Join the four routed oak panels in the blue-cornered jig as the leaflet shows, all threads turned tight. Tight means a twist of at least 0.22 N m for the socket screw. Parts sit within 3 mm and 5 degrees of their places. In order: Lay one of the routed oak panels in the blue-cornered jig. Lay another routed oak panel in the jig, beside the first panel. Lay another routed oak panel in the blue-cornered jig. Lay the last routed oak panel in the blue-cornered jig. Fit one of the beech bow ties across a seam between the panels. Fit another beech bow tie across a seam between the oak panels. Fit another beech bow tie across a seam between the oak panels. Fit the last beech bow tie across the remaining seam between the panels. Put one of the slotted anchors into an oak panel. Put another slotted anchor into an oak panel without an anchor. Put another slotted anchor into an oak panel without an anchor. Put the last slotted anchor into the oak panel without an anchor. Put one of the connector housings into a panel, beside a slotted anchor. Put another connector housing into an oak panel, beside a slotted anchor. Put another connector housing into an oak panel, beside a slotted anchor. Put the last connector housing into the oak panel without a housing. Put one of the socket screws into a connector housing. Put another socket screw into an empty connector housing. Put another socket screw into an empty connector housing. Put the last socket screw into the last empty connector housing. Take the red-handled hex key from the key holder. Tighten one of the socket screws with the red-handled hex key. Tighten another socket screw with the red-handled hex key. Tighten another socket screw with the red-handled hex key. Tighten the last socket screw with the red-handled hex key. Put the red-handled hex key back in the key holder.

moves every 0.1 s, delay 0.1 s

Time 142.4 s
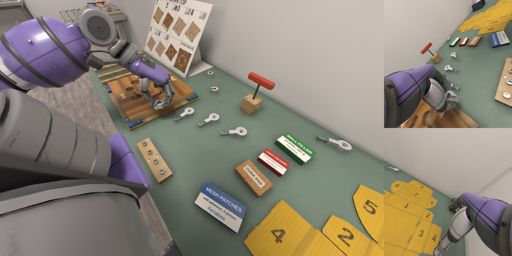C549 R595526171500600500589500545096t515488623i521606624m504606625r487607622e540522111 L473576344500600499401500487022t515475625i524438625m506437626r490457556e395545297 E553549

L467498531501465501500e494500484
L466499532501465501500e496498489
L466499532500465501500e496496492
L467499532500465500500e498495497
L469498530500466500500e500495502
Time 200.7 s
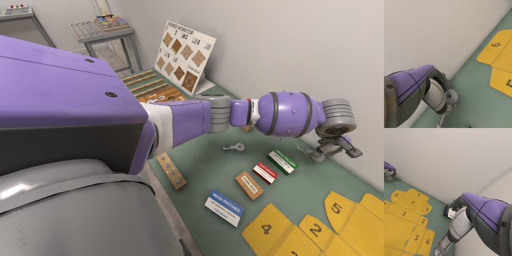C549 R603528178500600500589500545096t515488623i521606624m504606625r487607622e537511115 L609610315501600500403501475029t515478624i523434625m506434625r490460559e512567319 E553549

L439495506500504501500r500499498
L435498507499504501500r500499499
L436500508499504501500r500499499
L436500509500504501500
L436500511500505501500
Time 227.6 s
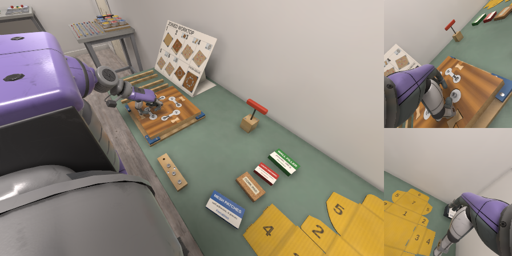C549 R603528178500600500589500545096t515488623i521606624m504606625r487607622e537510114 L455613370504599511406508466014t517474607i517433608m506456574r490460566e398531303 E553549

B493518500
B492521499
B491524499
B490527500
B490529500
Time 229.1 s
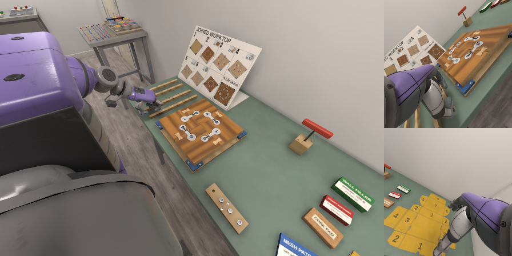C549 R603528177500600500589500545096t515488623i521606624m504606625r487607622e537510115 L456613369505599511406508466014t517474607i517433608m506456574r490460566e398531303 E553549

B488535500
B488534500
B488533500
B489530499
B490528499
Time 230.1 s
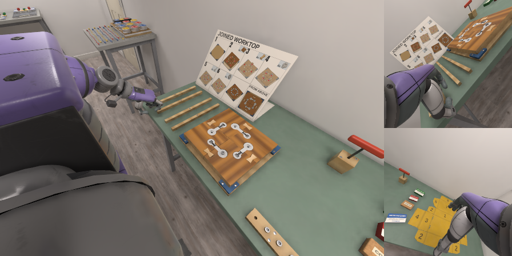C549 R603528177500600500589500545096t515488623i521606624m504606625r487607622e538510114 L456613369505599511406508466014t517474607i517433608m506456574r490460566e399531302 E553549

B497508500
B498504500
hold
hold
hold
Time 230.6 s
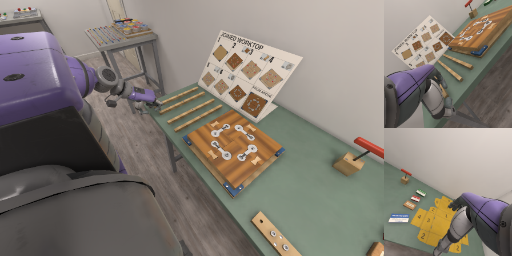C549 R603528177500600500589500545096t515488623i521606624m504606625r487607622e537510115 L456613369505599511406508466014t517474607i517433608m506456574r490460566e398531303 E553549

hold
hold
hold
hold
L501492500t500498499i500501499
L504484498t500497499i500503499m500500498r500500498
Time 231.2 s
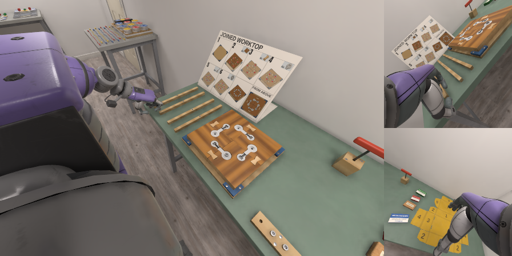C549 R603528177500600500589500545096t515488623i521606624m504606625r487607622e537510115 L455613369504599511406508466014t517474607i517433608m506456574r490460566e398531303 E553549

L517485488t500499500i500501500m500500501r500501500
L531490478t500498500i500502500m500500499r500500499
L538496474t500501501i500500501m500500502r500500501
L538500475t500501500m500500501r500500501
L536502477500499500500e518474522
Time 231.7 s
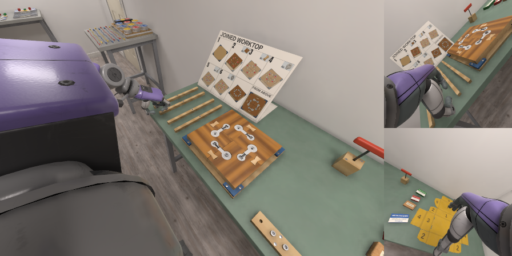C549 R603528177500600500589500545096t515488623i521606624m504606625r487607622e537510115 L465607363504599511406508465011t517471606i517434607m506456573r490460565e399522304 E553549

L532502480500500500500e518481521
L527501484e508499512
L524501486499500499500e499516504
L522501489
L528502487
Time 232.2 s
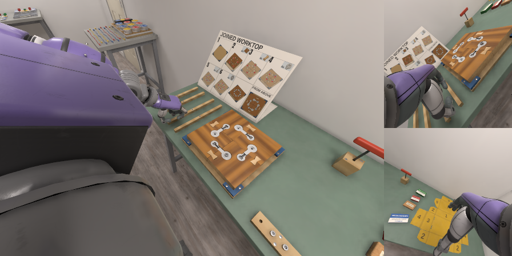C549 R603528177500600500589500545096t515488623i521606624m504606625r487607622e537510115 L483608351504599511406508466012t517472606i517434608m506456574r490460566e405518312 E553549

L542502484
L556501482
L564501484
L564501484
L560502480500499500500
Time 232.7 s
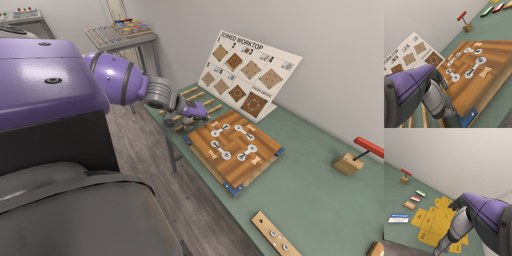C549 R603528177500600500589500545096t515488623i521606624m504606625r487607622e537510115 L508609343504599510406508466012t517472606i517434608m506456574r490460566e415532325 E553549

L558502471
L553502461
L546501454e564510522
L539501448
L534501446
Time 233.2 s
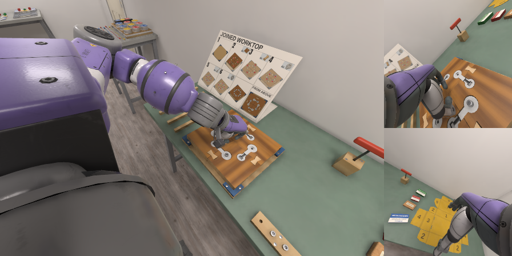C549 R603528177500600500589500545096t515488623i521606624m504606625r487607622e537510115 L537610325504599510407507465012t517472606i517434608m506456574r490460566e448539342 E553549

L531502444500500500500
L531501442e574520493
L529501442e573518485
L526501441e570519477
L522502438500500500500e567521469
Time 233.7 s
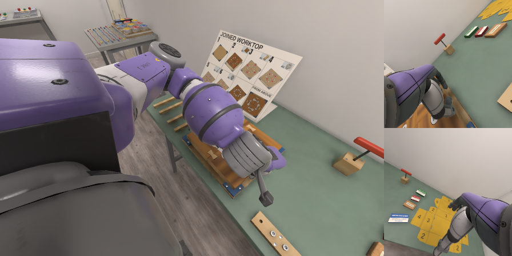C549 R603528177500600500589500545096t515488623i521606624m504606625r487607622e537510115 L555610294504599511407508465012t517472606i517434608m506456574r490460566e485549341 E553549

L517503437e564517462
L513502437e558515457
L509502438e550517452
L506504441e540519451
L504507452e528516458
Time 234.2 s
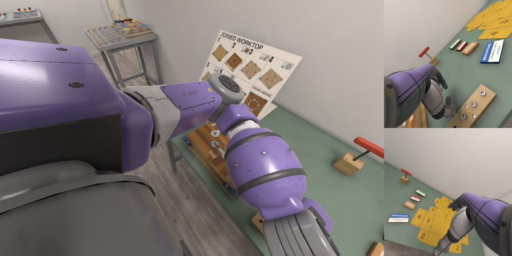C549 R603528177500600500589500545096t515488623i521606624m504606625r487607622e537510115 L563611260504599511407508464012t517472606i517434608m506456574r490460566e518558319 E553549

L502513473
L501514490
L501508497
hold
hold
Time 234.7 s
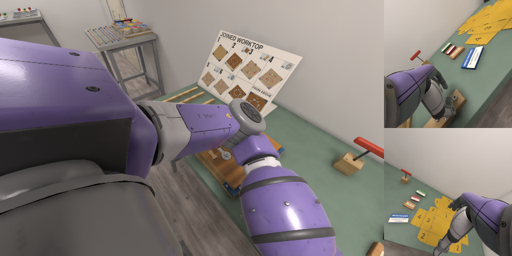C549 R603528177500600500589500545096t515488623i521606624m504606625r487607622e537510114 L565616246504599511407508464012t517472606i517434608m506456574r490460566e526565306 E553549

hold
hold
L500506501
L500512501
L500514501
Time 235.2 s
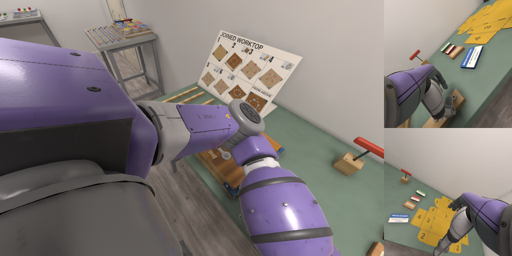C549 R603528177500600500589500545096t515488623i521606624m504606625r487607622e537510115 L565618247504599511407508464012t517472606i517434608m506456574r490460566e525565307 E553549

L501514500
L501513500
L500510500e500501499
L500506500
hold
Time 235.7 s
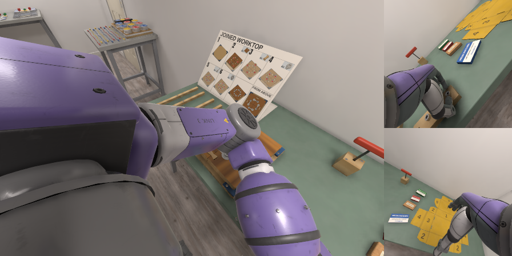C549 R603528177500600500589500545096t515488623i521606624m504606625r487607622e537510115 L565625247504599511407508465012t517472606i517434608m506456574r490460566e524568306 E553549

Lt501500501
hold
Lt501498501i500503500
Lt501496501i501505500
Li501505500
Lt501496501i501505500
Lt500498500i500505499
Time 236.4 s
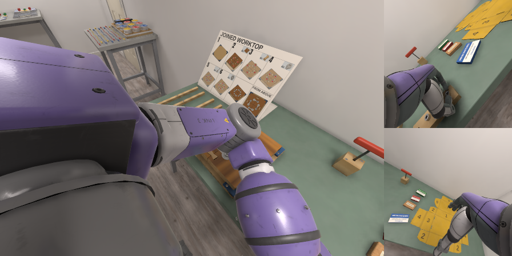C549 R603528177500600500589500545096t515488623i521606624m504606625r487607622e537510115 L565625247504599511407508465007t517469606i518438608m506456574r490460566e524567306 E553549

Lt500498500i500505500
Lt500498500i500505500
Lt500501501i500501500
Lt501499499i501502498m500500499r500500499
Lt501498499m500500497r500500497
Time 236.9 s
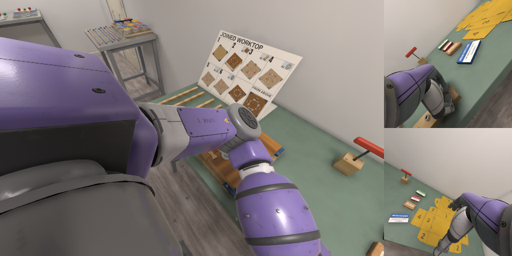C549 R603528177500600500589500545096t515488623i521606624m504606625r487607622e537510115 L565625247504599511407508465003t517468606i518443608m506456574r490460566e524567306 E553549

Lt501497499i501503499
Li500503499m500500497r500500497
Lm500500497r500500497
Lt500498499m500500497
Lm500500497r500499498
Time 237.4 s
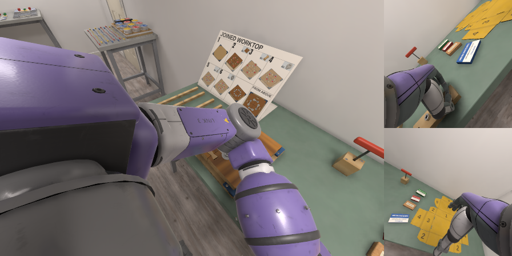C549 R603528177500600500589500545096t515488623i521606624m504606625r487607622e537510115 L565625247504599511407508465002t518466606i519443608m506456570r490460561e524568306 E553549

hold
hold
L500500501m500500499r500499499
L500498501
L500496500
L501495500
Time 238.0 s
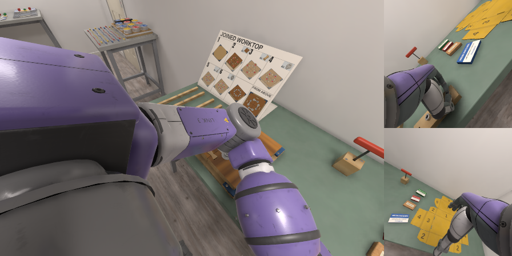C549 R603528177500600500589500545096t515488623i521606624m504606625r487607622e537510115 L565624247504599511407508465002t518466606i518443608m506456567r490458559e524567306 E553549

L501494500
L500494500
L500494500
L500493500
L500490500
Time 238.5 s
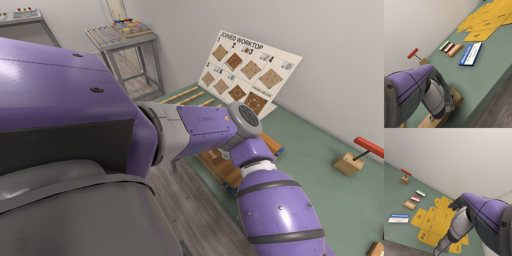C549 R603528177500600500589500545096t515488623i521606624m504606625r487607622e537510115 L565621247504599511407508465002t518466606i518443608m506456567r490458559e524566306 E553549

L500487503
L499484514
L497484529e488484526
L495489544e477480538
L494493553e466480543
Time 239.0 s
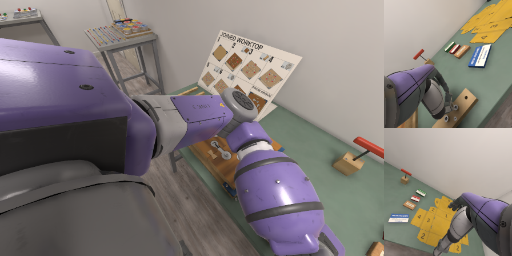C549 R603528177500600500589500545096t515488623i521606624m504606625r487607622e537510115 L564614256504599511407508465001t518466606i518443608m506456567r490458559e522562313 E553549

L494495556e459480543
L494495558e454478539
L493495558e452478534
L494495557e450479528
L493495558e449480523
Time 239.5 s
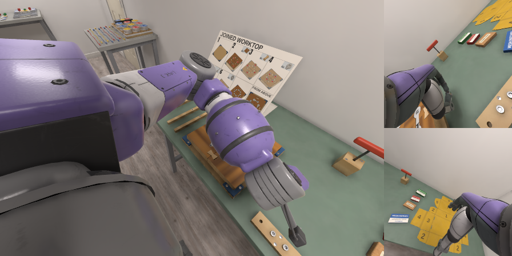C549 R603528177500600500589500545096t515488623i521606624m504606625r487607622e537510115 L561611287504599511407508465001t518466606i518443608m506456567r490458559e500550335 E553549

L494495558e451480517
L493496558500499500500e454483512
L494495556e459485508
L495499549e467490504
L496502540e476494502
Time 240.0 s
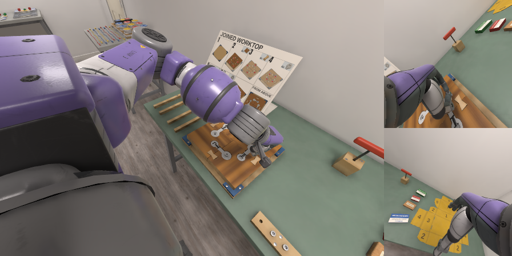C549 R603528177500600500589500545096t515488623i521606624m504606625r487607622e537510115 L558608318504599511407508464001t518466606i518443608m506456567r490458559e474540344 E553549

L498508525
L499513510
L500509502
hold
hold
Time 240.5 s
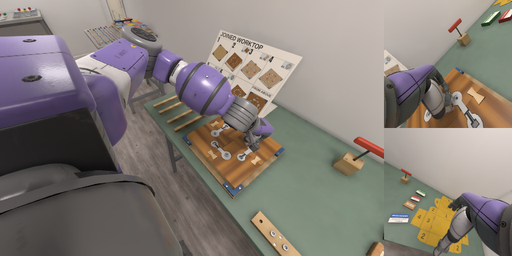C549 R603528177500600500589500545096t515488623i521606624m504606625r487607622e537510115 L557612327504599511407508464001t518466606i518443608m506456567r490458559e468540344 E553549

hold
hold
L499505498
L499509497
L499510498
L500508499
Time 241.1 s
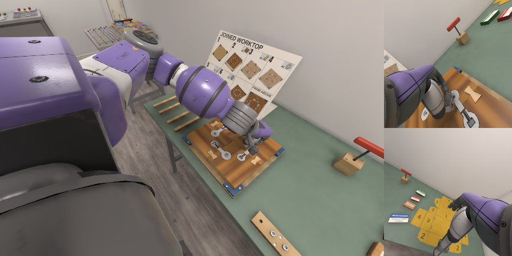C549 R603528177500600500589500545096t515488623i521606624m504606625r487607622e537510115 L557614326504599511407508464001t518466606i518443608m506456567r490458559e468541344 E553549

L500508499
L500507500
hold
L499503500
hold
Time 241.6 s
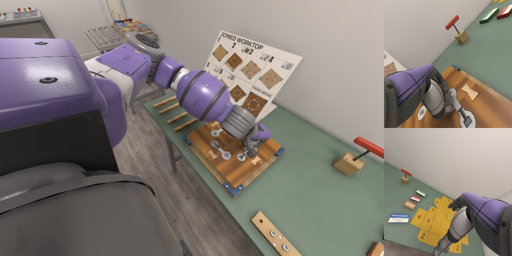C549 R603528177500600500589500545096t515488623i521606624m504606625r487607622e537510115 L557617326504599511407508464001t518466606i518443608m506456567r490458559e469543344 E553549

hold
L499500500
L500497500
L500495500
L500494500
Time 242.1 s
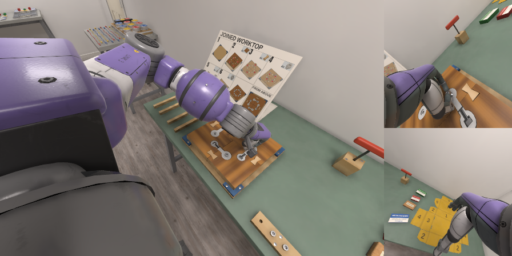C549 R603528177500600500589500545096t515488623i521606624m504606625r487607622e537510115 L556616326504599511407508464001t518466606i518443608m506456567r490458559e468543344 E553549

L500496500
hold
hold
L500502501
L499504502
L499506501
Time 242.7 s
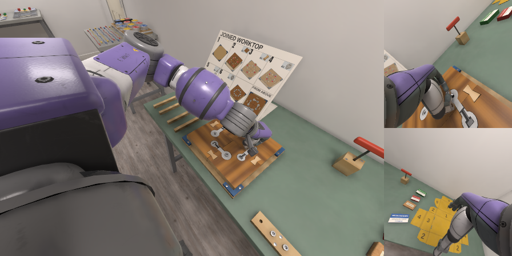C549 R603528177500600500589500545096t515488623i521606624m504606625r487607622e537510115 L556615326504599511407508464001t518466606i518443608m506456567r490458559e468542344 E553549

L500507501
hold
hold
hold
L500501500i500502499
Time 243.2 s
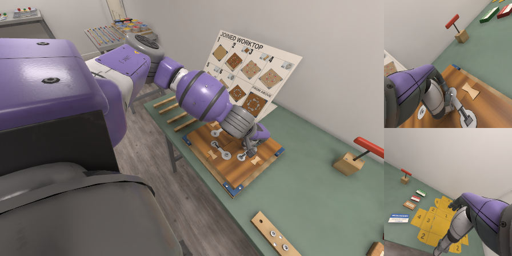C549 R603528177500600500589500545096t515488623i521606624m504606625r487607622e537510115 L556618327504599511407508464001t518466606i518443608m506456567r490458559e468543344 E553549

Lt501500500i500501500
L500501500t500501500i500499500
L500501500t500502500i500498500
Lt500503501i500497500
Lt500503500i500497500
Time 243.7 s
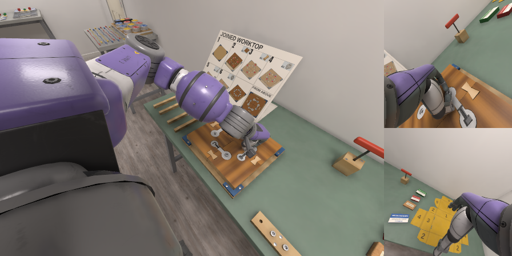C549 R603528177500600500589500545096t515488623i521606624m504606625r487607622e537510115 L556618327504599511407508464003t518467606i518442608m506456567r490458559e468544344 E553549

L500499500t500505501i499493500m500500503r500501503
L500497500t499503500m500500505r500501505
L500491500m500500506r500501505e500492501
L500486496r500501504
L501485482m500500503
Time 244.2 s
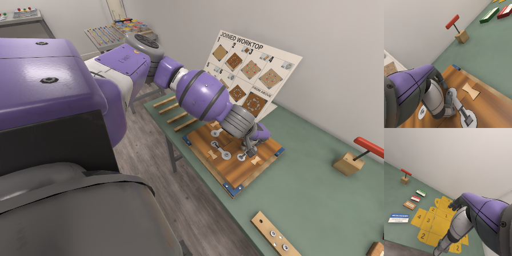C549 R603528177500600500589500545096t515488623i521606624m504606625r487607622e537510115 L556617327504599511407508464012t517472607i517434608m506456571r490459564e468542344 E553549

L502488467
L503493452
L503499443e537512494
L503501438500501500500e546514490
L503501440e549517485
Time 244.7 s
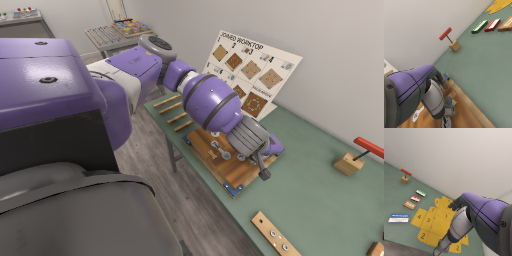C549 R603528177500600500589500545096t515488623i521606624m504606625r487607622e537510115 L557612306504599511407508464012t517472607i517434608m506456574r490460566e479545343 E553549

L503500438e552521479
L503499438e554522472
L503500439e553522465
L503501440e550522460
L503503447e541520460
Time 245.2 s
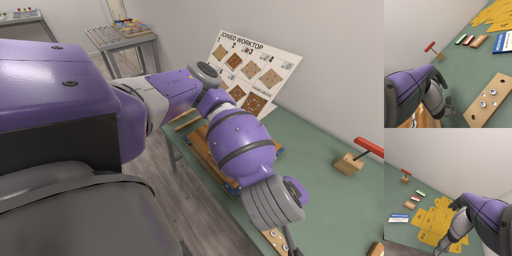C549 R603528177500600500589500545096t515488623i521606624m504606625r487607622e537510115 L559612273505599511407508465012t517472607i517434608m506456574r490460566e507555330 E553549

L502506455e531518463
L501511473
L501514488
L500510497
hold
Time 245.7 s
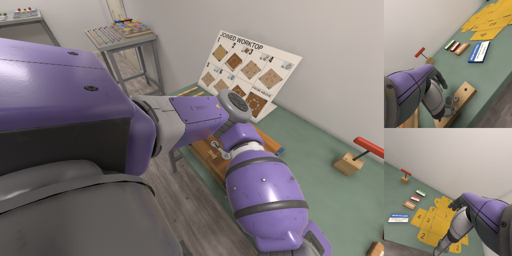C549 R603528177500600500589500545096t515488623i521606624m504606625r487607622e537510115 L559616254504599511407508464012t517472607i517434608m506456574r490460566e520564314 E553549

L500500501
hold
hold
L500506501
L500511501
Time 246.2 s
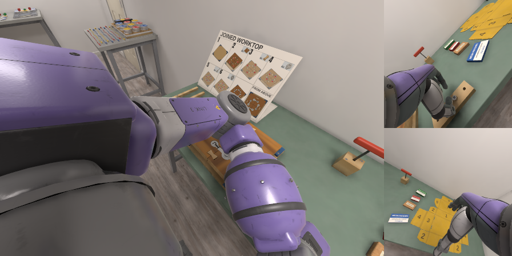C549 R603528177500600500589500545096t515488623i521606624m504606625r487607622e537510115 L560617254505599511407508465012t517472607i517434608m506456574r490460566e520565314 E553549

L500514501
L500514501
L500512501
L500510500
L500506500
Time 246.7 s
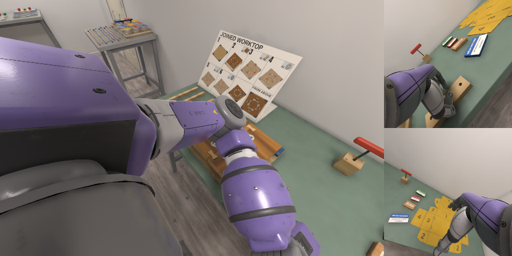C549 R603528177500600500589500545096t515488623i521606624m504606625r487607622e537510115 L560623254504599511407508465012t517472607i517434608m506456574r490460566e518568314 E553549

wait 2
Lt501498500i500503499
Lt501495500i501505499
Li501505500
Li500505500
Li500505500
